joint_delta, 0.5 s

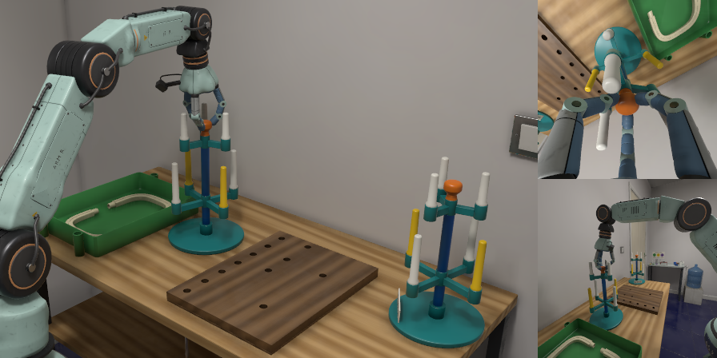R joints 13 24 56 3 80 -19, 579 -129 320, 17 -4 -98, 98 10 17, 26, tips 0 -21 145, 17 10 145, -19 12 145. Torso joints 214. Base. Camera -902 -734 821, 89 26 -38, 29 -96 2

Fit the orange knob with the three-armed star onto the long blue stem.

R500500502499499500524t500488501i512507501m490505501 B500500500
